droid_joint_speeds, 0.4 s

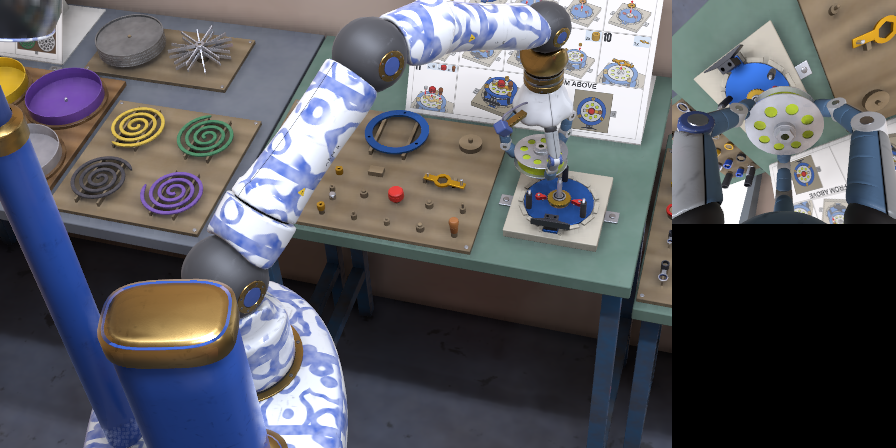R joints 42 50 -10 67 9 63 -66, 459 -435 87, 1 -1 -100, 97 24 1, 69, tips 0 -43 146, 37 22 145, -37 21 146. Torso joints 512. Base. Camera -878 -301 1317, 69 11 -71, 5 -99 -10

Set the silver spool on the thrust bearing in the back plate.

[0.14, 0.00, 0.00, -0.01, 0.00, 0.00, -0.14, 0.61, 0.000, 0.000, 0.000, 0.000, 0.000, 0.000, 0.000, 0.000, 0.000, 0.000, 0.000, 0.000, 0.000]
